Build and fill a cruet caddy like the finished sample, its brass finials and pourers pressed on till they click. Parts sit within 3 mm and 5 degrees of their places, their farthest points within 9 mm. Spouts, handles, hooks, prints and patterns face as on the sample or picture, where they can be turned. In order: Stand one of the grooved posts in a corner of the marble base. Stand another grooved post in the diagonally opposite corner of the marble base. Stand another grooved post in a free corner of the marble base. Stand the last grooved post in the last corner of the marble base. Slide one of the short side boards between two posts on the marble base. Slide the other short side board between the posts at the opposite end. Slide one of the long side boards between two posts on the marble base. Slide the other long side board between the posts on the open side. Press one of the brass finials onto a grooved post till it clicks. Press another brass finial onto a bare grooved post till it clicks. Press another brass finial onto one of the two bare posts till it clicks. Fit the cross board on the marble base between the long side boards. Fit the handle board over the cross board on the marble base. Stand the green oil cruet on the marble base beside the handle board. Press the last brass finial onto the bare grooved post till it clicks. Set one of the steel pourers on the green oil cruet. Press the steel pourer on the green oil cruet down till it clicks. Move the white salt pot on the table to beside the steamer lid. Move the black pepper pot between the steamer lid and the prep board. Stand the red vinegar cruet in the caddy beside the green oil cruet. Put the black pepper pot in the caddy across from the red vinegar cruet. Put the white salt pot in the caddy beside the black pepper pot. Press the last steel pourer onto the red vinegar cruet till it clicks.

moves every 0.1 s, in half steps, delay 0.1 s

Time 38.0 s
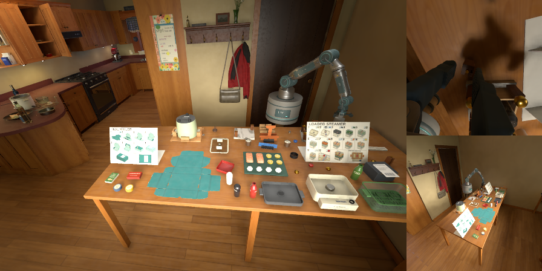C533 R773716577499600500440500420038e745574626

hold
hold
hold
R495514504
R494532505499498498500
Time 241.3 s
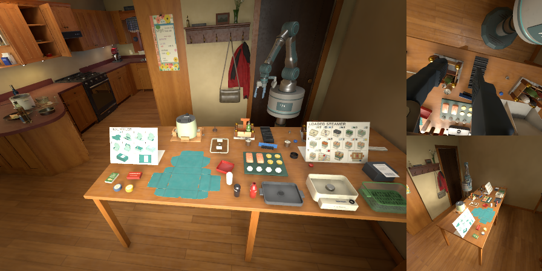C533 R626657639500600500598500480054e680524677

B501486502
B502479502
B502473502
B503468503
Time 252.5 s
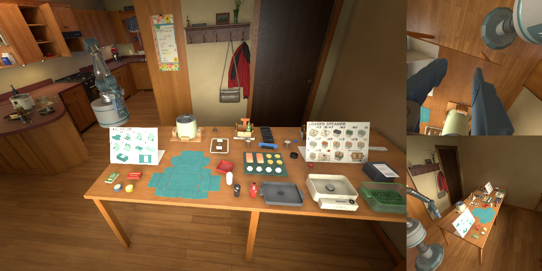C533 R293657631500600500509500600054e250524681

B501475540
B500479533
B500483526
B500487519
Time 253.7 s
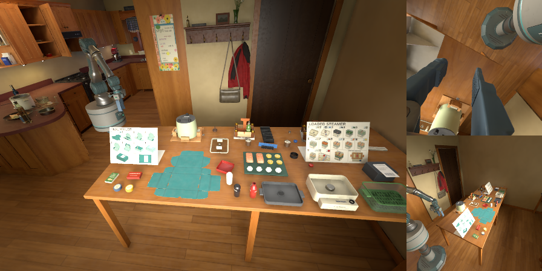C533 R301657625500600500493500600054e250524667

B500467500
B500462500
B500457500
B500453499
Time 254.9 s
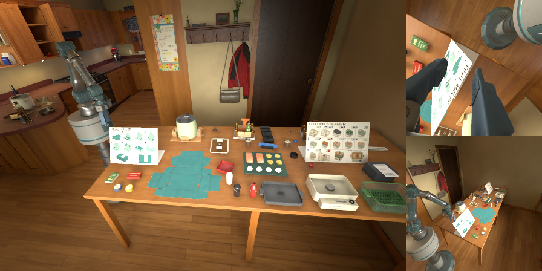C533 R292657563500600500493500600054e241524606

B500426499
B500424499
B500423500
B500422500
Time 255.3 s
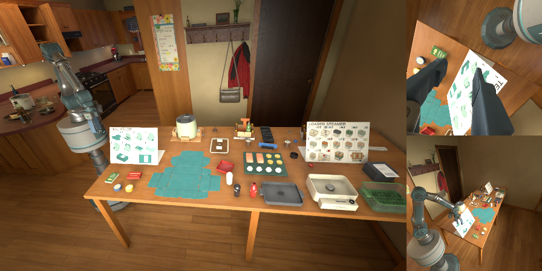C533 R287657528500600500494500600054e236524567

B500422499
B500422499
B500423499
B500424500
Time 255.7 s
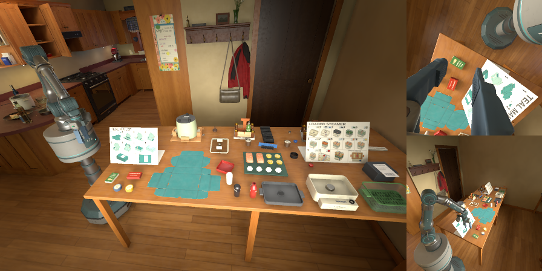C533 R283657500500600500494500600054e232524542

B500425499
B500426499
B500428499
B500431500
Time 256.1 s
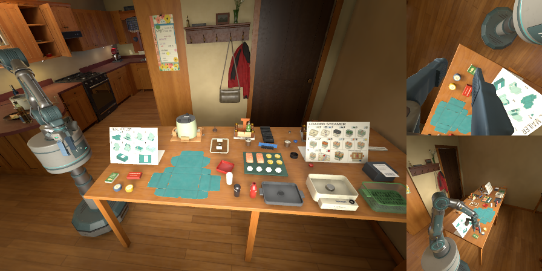C533 R278657468500600500494500600054e228524511

B500433500
B500436500
B500439499
B500442499
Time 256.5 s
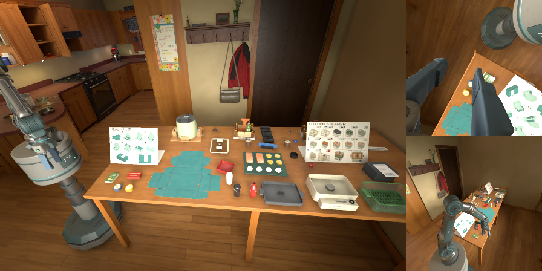C533 R274657440500600500494500600054e224524483

B500446500
B500450500
B500455500
B500459499
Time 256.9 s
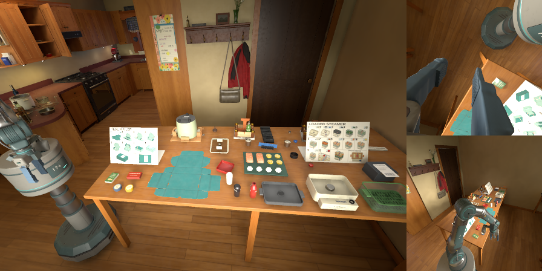C533 R271657417500600500494500600054e220524460

B500464499
B500468500
B500473500
B500479500
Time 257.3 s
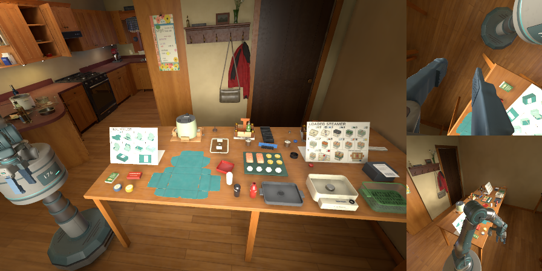C533 R268657400500600500494500600054e218524442

B500484500
B500489500
B500494500
B500497502
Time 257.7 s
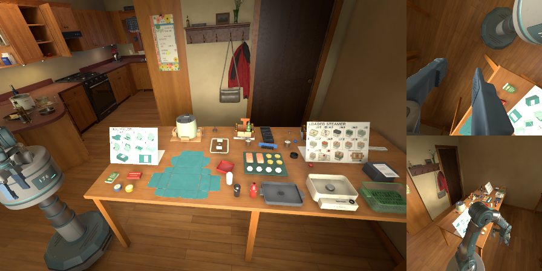C533 R267657394500600500494500600054e217524437

B500496507
B500492514
B500486521
B500481528
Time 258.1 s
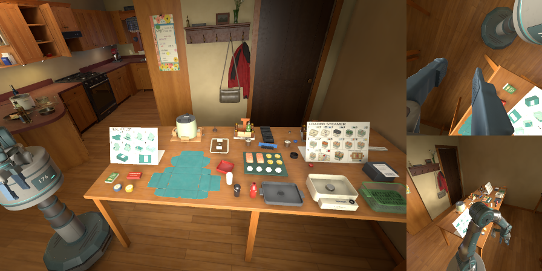C533 R269657394500600500491500600054e217524435

B501477535
B501473542
B501469548
B501465554
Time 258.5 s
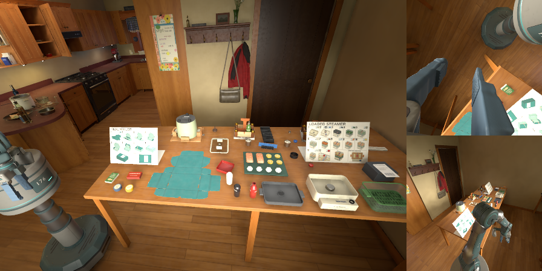C533 R273657393500600500483500598054e218524430

B502461560
B503458565
B503455569
B503452573
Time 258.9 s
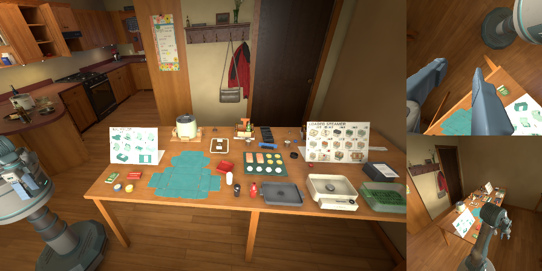C533 R282657394500600500466500594054e222524420

B503449578
B504447581
B504446583
B505445585
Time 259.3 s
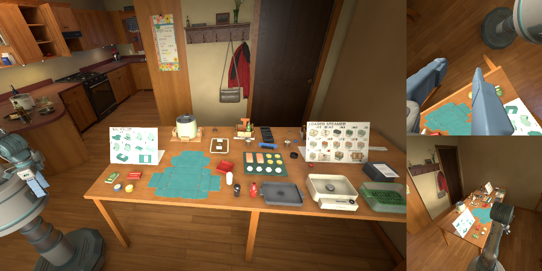C533 R295657397500600500443500582054e232524406

B505444587
B505443587
B504443587
B504444587
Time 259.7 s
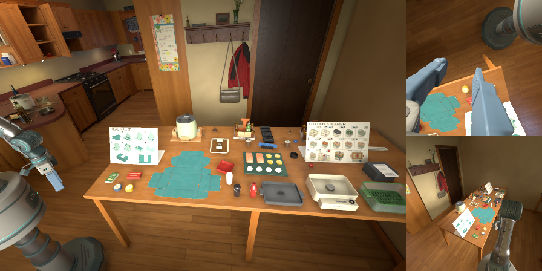C533 R306657402500600500427500568054e240524398

B504444586
B504445585
B504446583
B504448580
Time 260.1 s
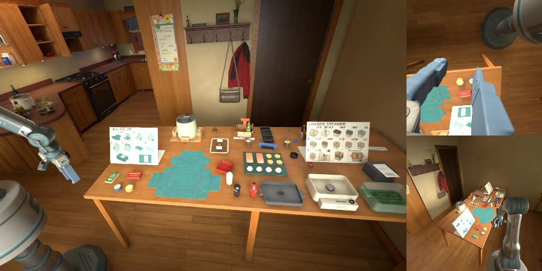C533 R316657411500600500412500547054e253524391

B504450576
B503453572
B503456568
B503459563
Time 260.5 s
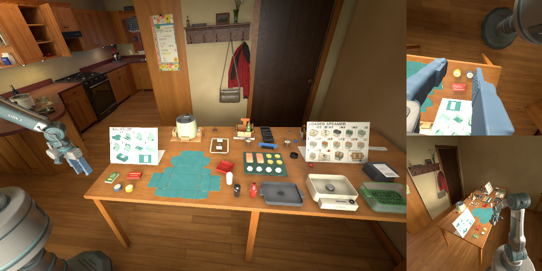C533 R323657421500600500404500526054e266524387

B502462558
B501466552
B501470546
B501474540
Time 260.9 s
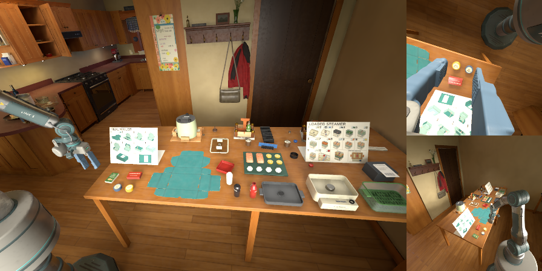C533 R327657430500600500400500508054e278524386

B501479533
B501483526
B500488519
B500492512
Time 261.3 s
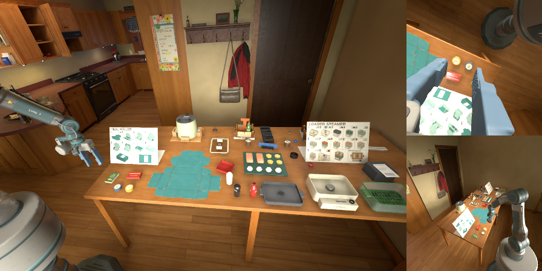C533 R328657434500600500400500499054e283524386

hold
B501496501
B502492500
B503485500
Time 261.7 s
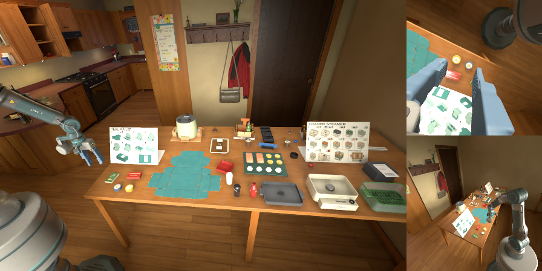C533 R328657436500600500400500497054e284524387

B504479500
B506473500
B508467500
B509461500
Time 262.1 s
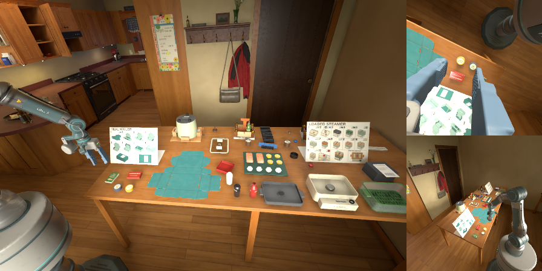C533 R339657436500600500400500497054e296524387

B509456500
B510451500
B512447500
B513442501
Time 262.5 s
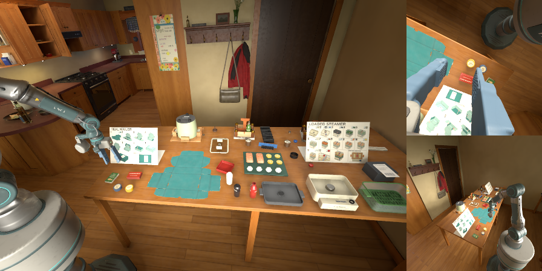C533 R355657437500600500400500497054e311524388

B514438501
B514435500
B515433500
B515430500
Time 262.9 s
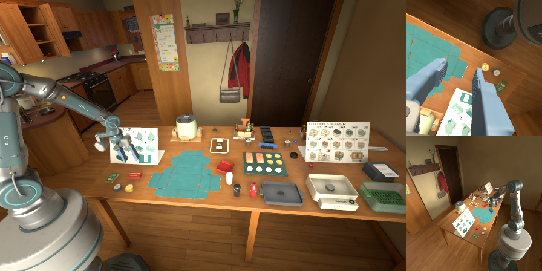C533 R381657438500600500400500497054e337524389

B516428500
B516426500
B516425500
B516425500
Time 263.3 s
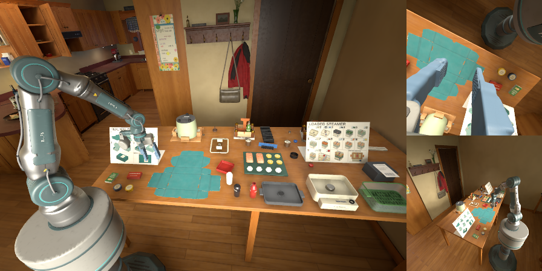C533 R416657439500600500400500497054e376524390

B516426500
B516427501
B516428501
B516429500
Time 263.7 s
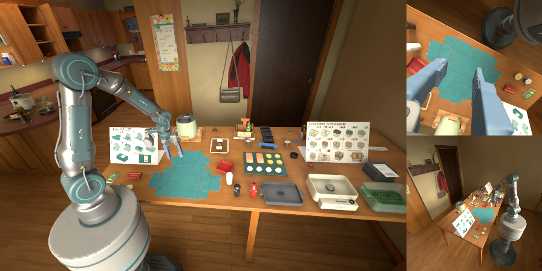C533 R444657440500600500400500497054e400524391

B515432500
B514435500
B513438500
B513442500
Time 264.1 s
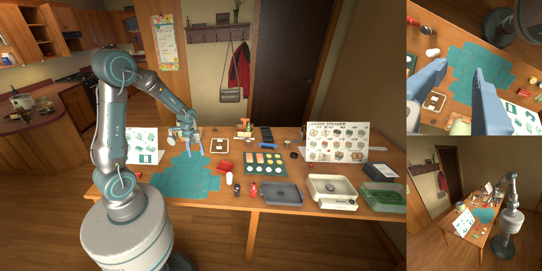C533 R477657442500600500400500497054e436524392

B512446500
B511451500
B509456500
B508461500
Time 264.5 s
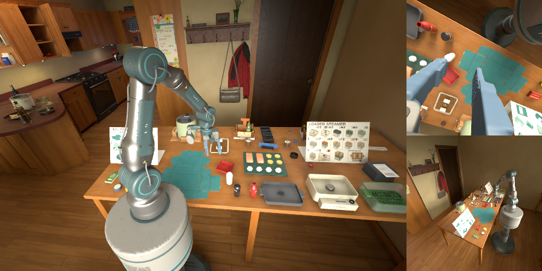C533 R497657443500600500400500497054e453524393

B507466500
B506472500
B505478500
B504485500
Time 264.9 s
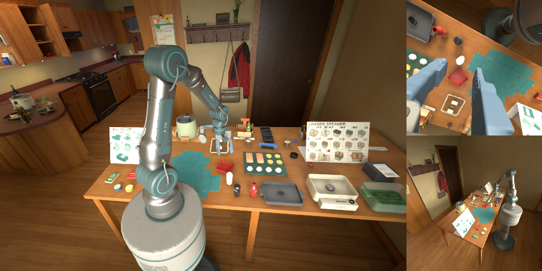C533 R512657443500600500400500497054e467524394

B502491500
hold
hold
hold
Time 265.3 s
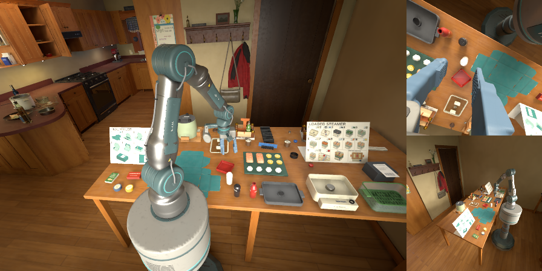C533 R516657443500600500400500497054e472524394

hold
hold
hold
hold
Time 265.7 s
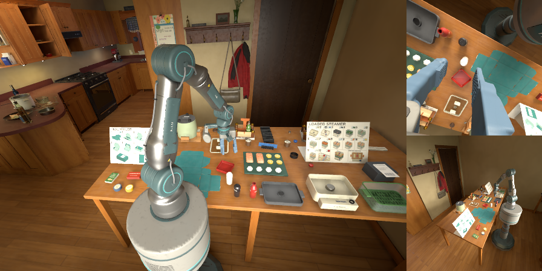C533 R516657443500600500400500497054e472524394

R500518504
R502540512500498500500
R503570522500496500500
R507590528500494500500
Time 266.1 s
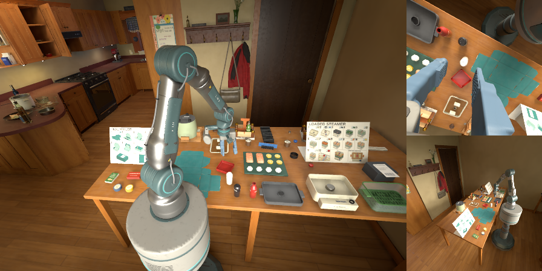C533 R517662444500600500400500496054e475526397

R509608532502494500500
R508616536502492498500
R508618537502492498500
R507616537502492498500
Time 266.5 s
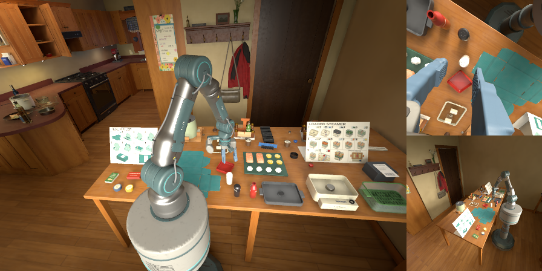C533 R519684451499600500400499492054e488537414

R505602527
R504584519
R501556510
R498534504
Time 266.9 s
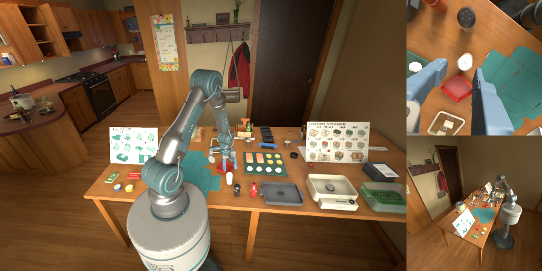C533 R521708458500600500401500488054e499555430

R498512500
hold
hold
hold
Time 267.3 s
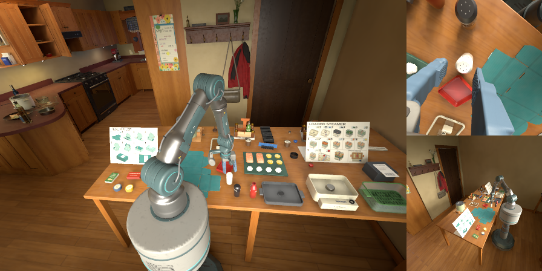C533 R521711458500600500401500488054e499557431

R500512498
R504526496
R504536496
R502536498500498500494
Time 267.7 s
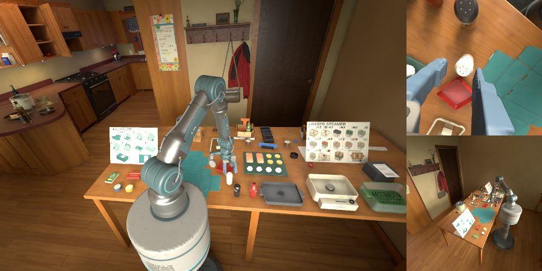C533 R522715458500600500401500488054e502561433

R500530498
R502518498
R502506500
hold
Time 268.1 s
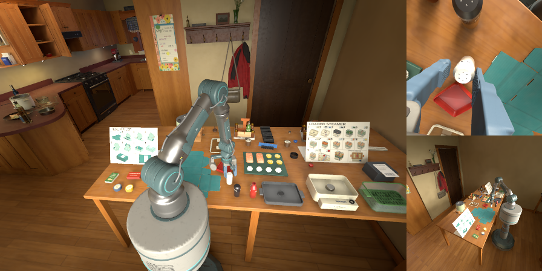C533 R522720458500600500401500487048e504565435

hold
R498498498500500498460
R498498498500500500460
R496498498500500500490
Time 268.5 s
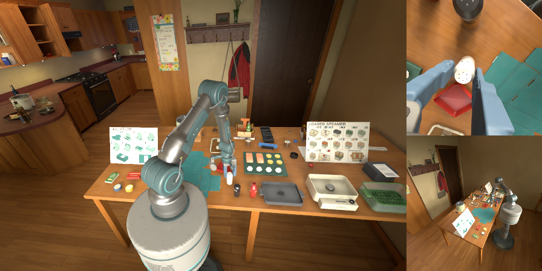C533 R522720458500600500401500488040e504565435

R498498498500500500490
R498498498500500500490
hold
hold
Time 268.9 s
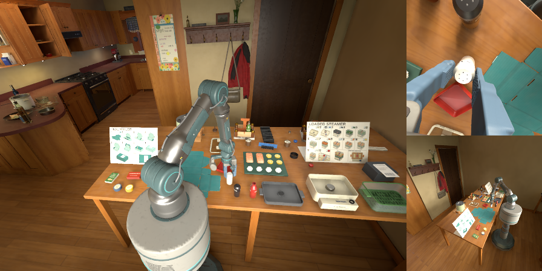C533 R522720458500600500401500487040e504565435

hold
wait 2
R496476500
R495454505
R493430527
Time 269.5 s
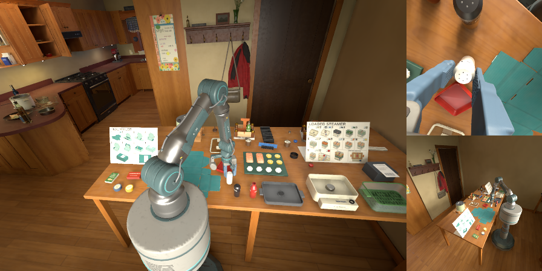C533 R522718458500600500401500488040e503564434

R486422551
R480428584
R475446608500498500500
R473466624
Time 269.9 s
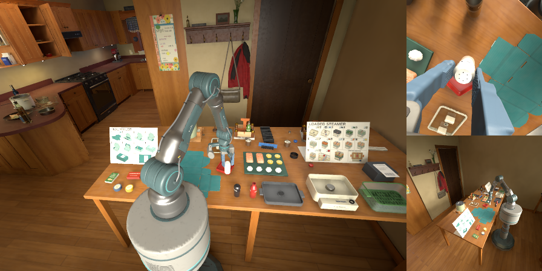C533 R519704471500600500401500488040e495555433

R472480627502498500500
R471488627502496500500
R471492627
R472498627502498500500
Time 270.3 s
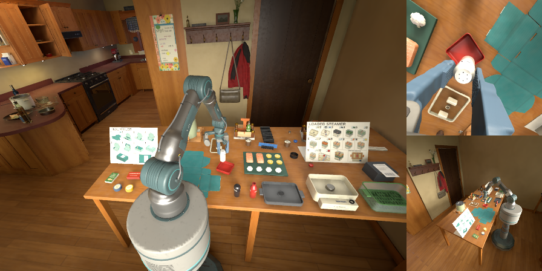C533 R513700502500600499401500485040e486563445

R472506623502498500500
R476522606
R481538582504498501500
R489556545
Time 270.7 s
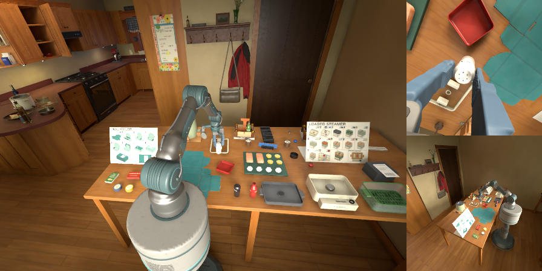C533 R508705524499600499401499484040e483578456

R495566515
R500558498
R501536496
R501514496
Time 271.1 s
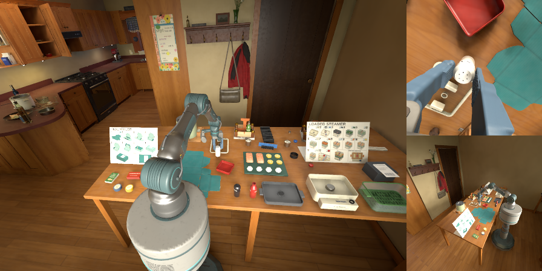C533 R507716527499600500401499484040e483587459

R498502498
hold
hold
R498500498
R500504498
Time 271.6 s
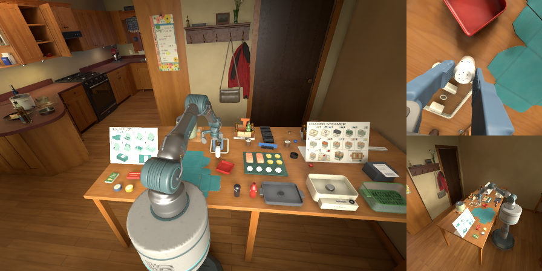C533 R507717527499600500401499484040e483588459

R500506498
R500506498
R498508498
R498508498
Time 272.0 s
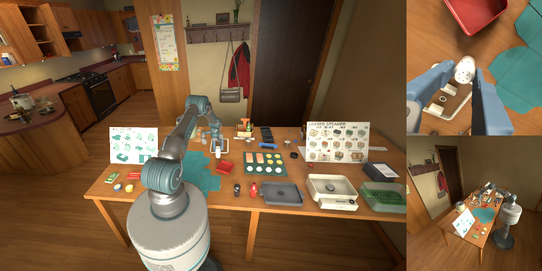C533 R508719526499600500401499484040e484589460

R498508498
R498506498
R498496498
hold
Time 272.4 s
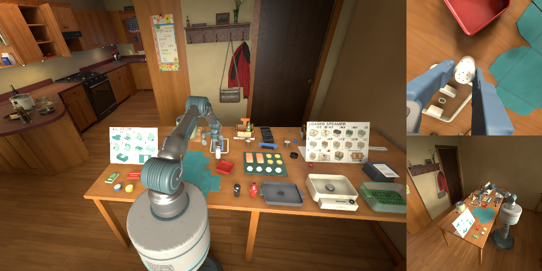C533 R508721527499600500401499484040e484591460

hold
hold
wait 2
R498496498500500500510
R498498498498500500507
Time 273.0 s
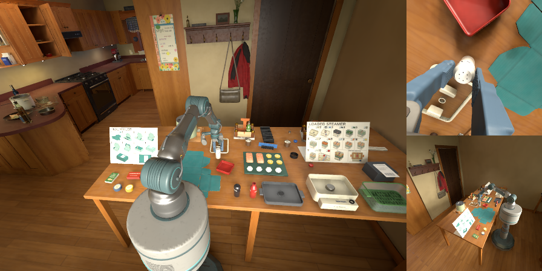C533 R508720526499600500401499484040e484591460

hold
hold
hold
hold
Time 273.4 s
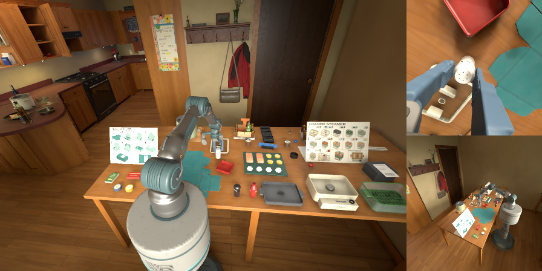C533 R508721526499600499401499484047e484591460

hold
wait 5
R496478497
R497462493
R501452480
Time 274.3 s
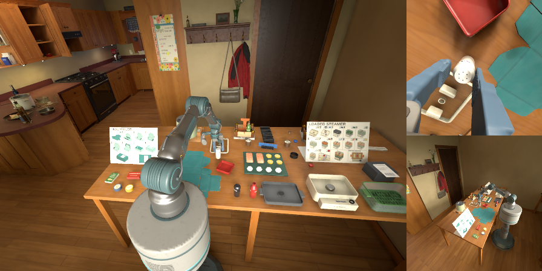C533 R508718526499600499401499484047e483588460

R509454459500502498500
R517464436500510500500
R521478416500520500503
R525486403500536500500
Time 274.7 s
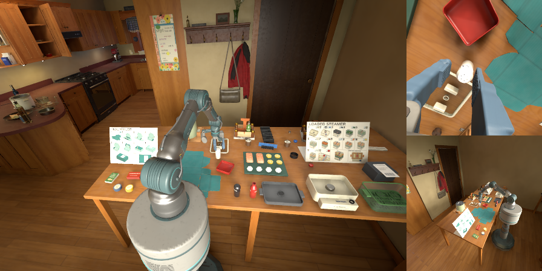C533 R510710517499600500401499488047e486576453

R525488398500550500500
R530488390500552500500
R532490385498546500500
R531490382498542500500
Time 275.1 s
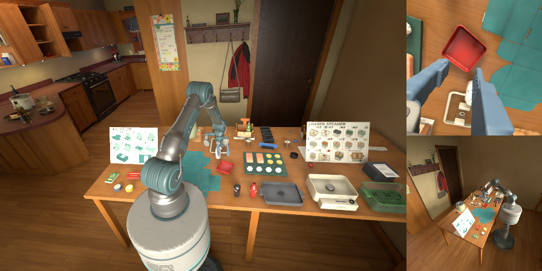C533 R515709498500600501402499518050e490567446

R531490382498540499500
R531488381497540499500
R530490382500542500503
R531490382500546500500
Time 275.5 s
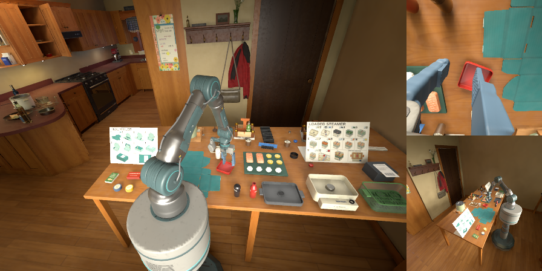C533 R523707473500600500411500546050e496559435

R531492384499548498504
R528492391497546500500
R524496402497540500500
R520506423499524499500
